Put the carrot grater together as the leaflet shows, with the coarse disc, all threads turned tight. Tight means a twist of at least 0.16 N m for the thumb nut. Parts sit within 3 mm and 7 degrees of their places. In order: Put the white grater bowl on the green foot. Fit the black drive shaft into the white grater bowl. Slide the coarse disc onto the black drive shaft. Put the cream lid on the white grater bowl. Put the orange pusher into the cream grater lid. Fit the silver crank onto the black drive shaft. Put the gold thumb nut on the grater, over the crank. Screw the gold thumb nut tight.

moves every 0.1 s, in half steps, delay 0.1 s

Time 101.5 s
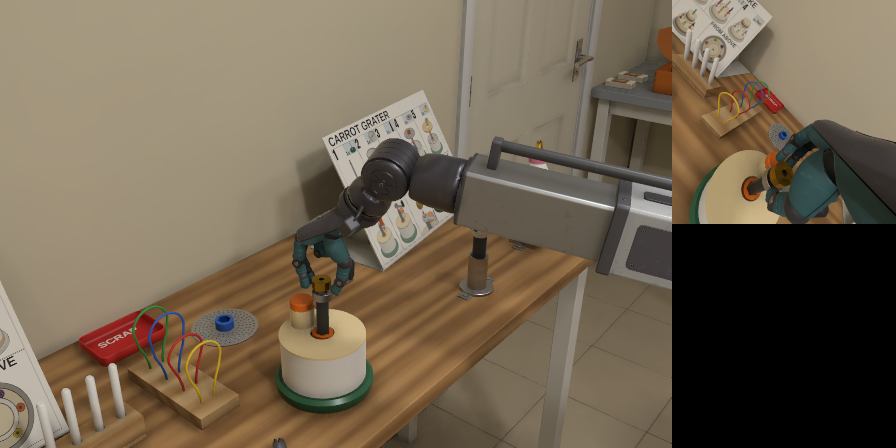C526 R492645488501600500410501544034t515523622i524572623m506571623r492530573l482531566e541597470

R501498506499380502500r499501503l500501502
R499498504497382500500r500501503l500501502
R499498504497388500500l500501502
R500498503496430502500
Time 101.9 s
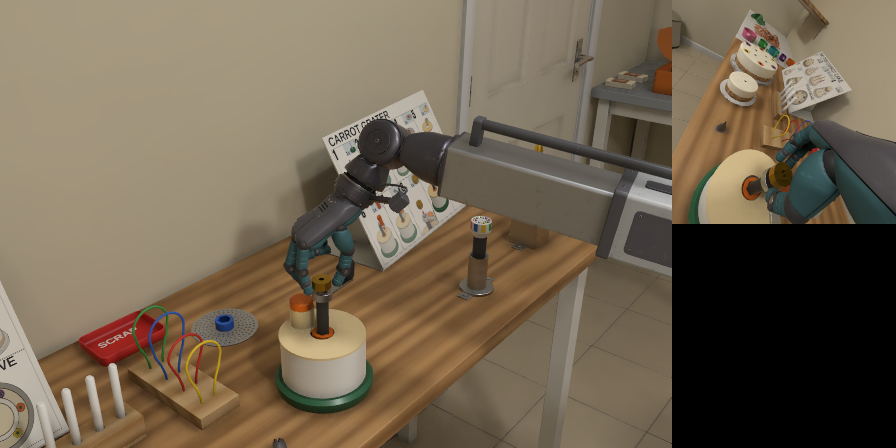C526 R492645488501600501409502458034t515523622i524572623m506571623r491531577l482532568e537596491

Rl500500502
hold
R500498503
R500498503500500500500t500503500i500501500m500498500
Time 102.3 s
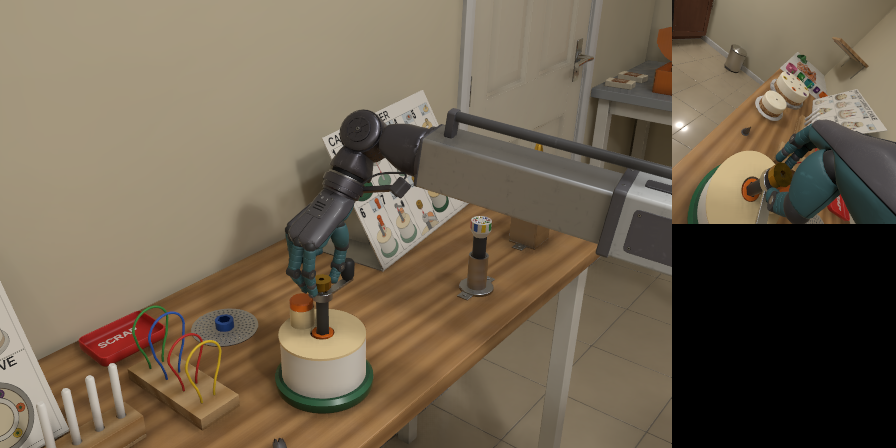C526 R492644488500600500426500432034t515523622i524572623m506571623r492532578l481533570e532596497

Rt500506500i500497500m500495500
R500500503i500494500
R502500504500502500500t500502500i500492500m500495500
Rt500500499i500497500
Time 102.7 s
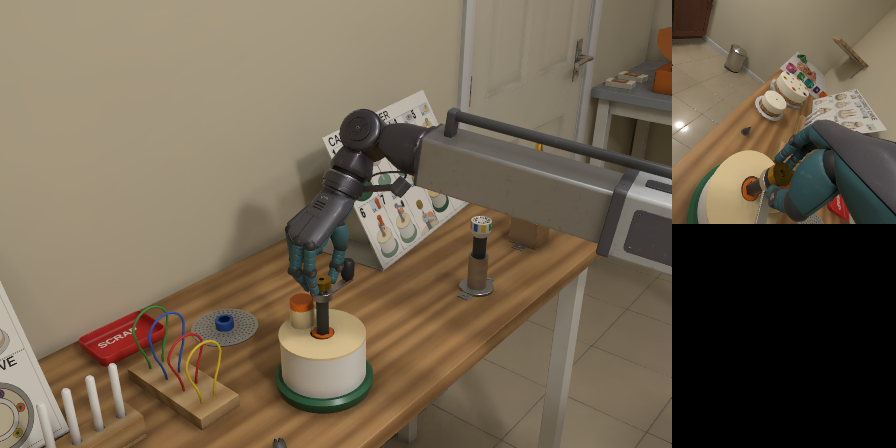C526 R492644488500600500426500432026t515527622i524568623m506567623r492532578l481533570e532596497

R500500503500502500500t500502499i499502500m500499499
Rt502515495i499496499m500493497r500499498l501499499
R502500501500502500500t503527490i498488497m499488495r500499496l501499496
R502500501500508500500m499488495l502499496
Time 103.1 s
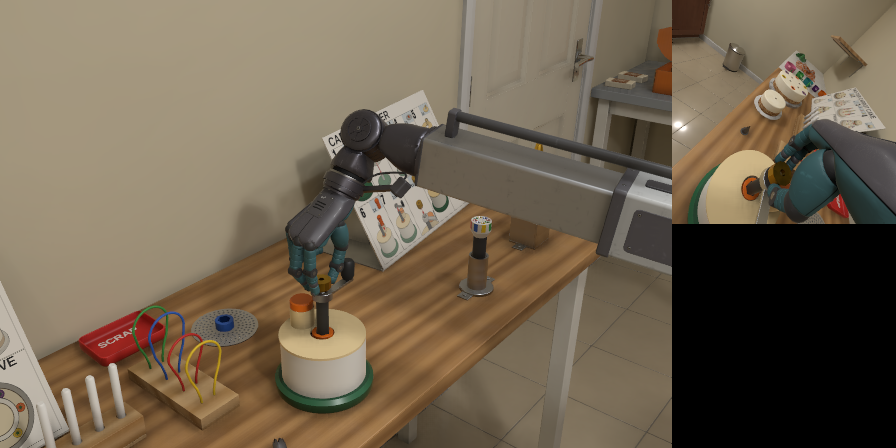C526 R492644489500600500425500434022t515529621i524567623m506566622r492531576l482532569e532596497

R500500500500544500500m500488495r500499496l502500496
R499500502500584500500i498488497m500488495r500499496l502500496
R502500501500606500500t503527489i498488497m500487495r500499496l501499496
R502500501500616500500t504530487i498486496m499486494r500499496l501499496
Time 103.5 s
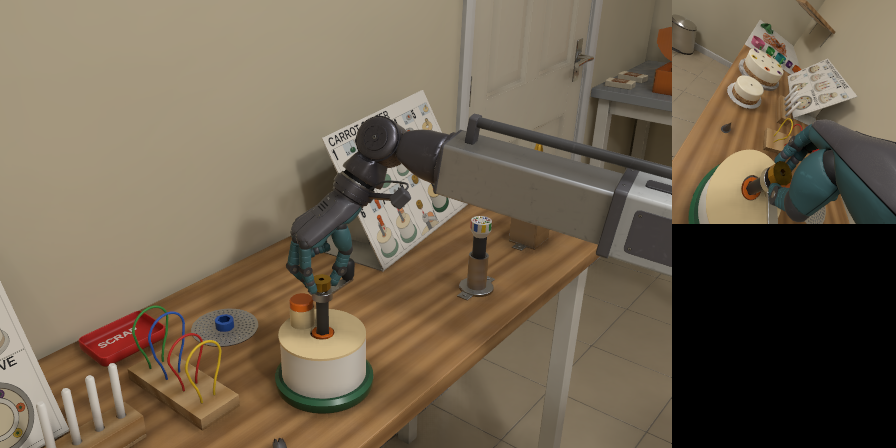C526 R492644489501600500404501471021t515529622i524566622m506565622r492530572l483531564e538597491

R500500503502618501500t505532485i498485495m500484493r500499496l500499496
R500502503502618501500t505530486i498485496r500499496
R499502502502620501500t505529487i498486496m500485494r500499496l500500498
R499500502502620501500r500500496l501501498
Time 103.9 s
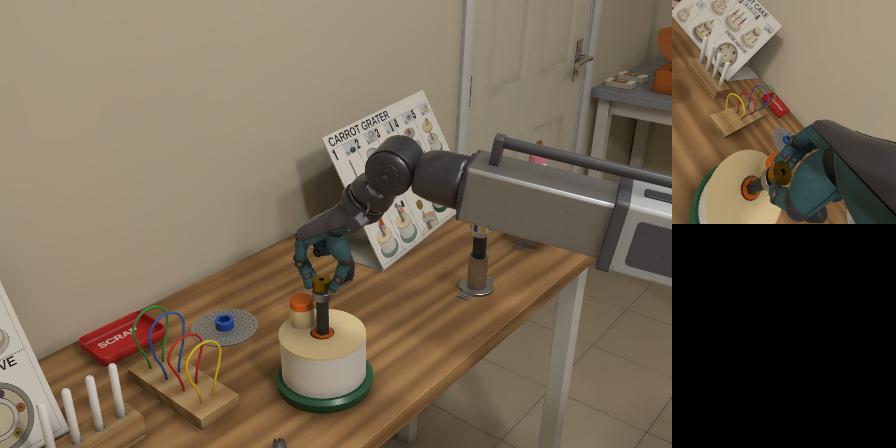C526 R493645488501600499417501555021t514530621i524566622m507565622r492529568l483530559e542597470

R500500503502620501500t505528488i497487497m499486494r500500496
R499502504501620498500t505526489i497488497m499486495
R499500504501620498500t504525490m499487495r499500497
R499500504501620498500t504524490i498489497m499488495
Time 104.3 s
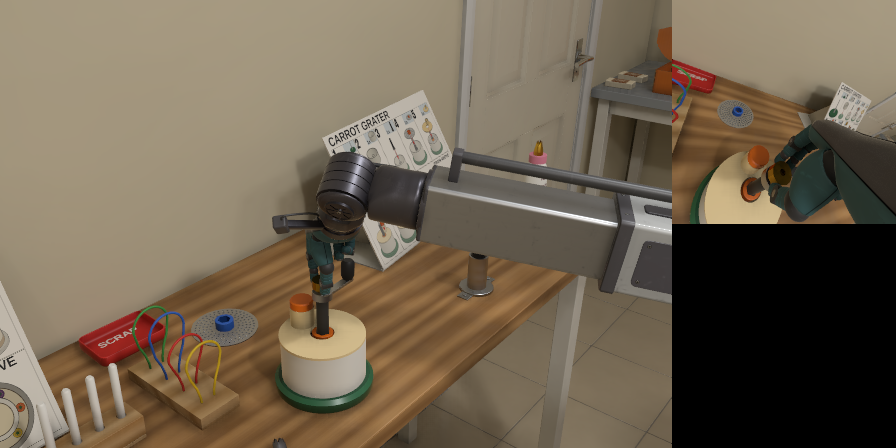C526 R493644488499600499503501600021t515529622i524566623m507565622r492529565l484531557e520597455

R499500504500620497500t504523491i498490497m499489495
R501500506500612497500t503522492i498490498m499490496l500500501
R501500506500570497500
R502498504500526497500t504523491m500489496
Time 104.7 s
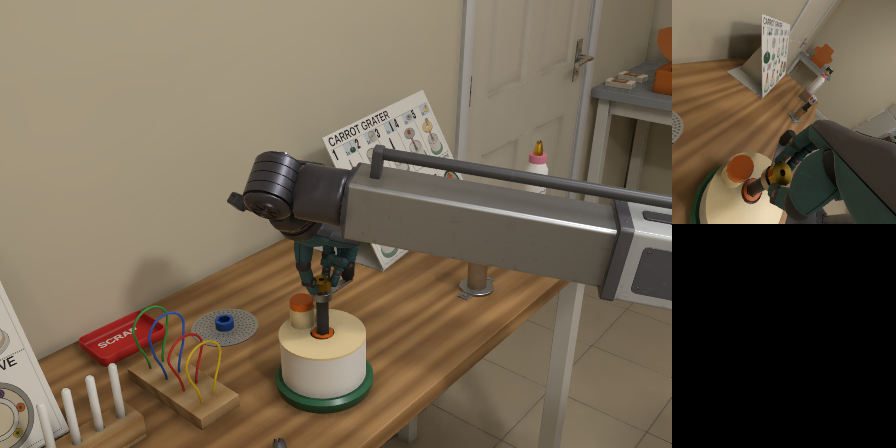C526 R492645488499600500567500574021t514529622i523566623m506565622r492529564l483531556e503596458

Rm500490496
R502500504t504522492
Rt502516494i499493498m500493497r500500499
Rt501506498i500498499m500498499l501500500
R502500504500498500500t500499500i500501500m500501500r500500499l500500499
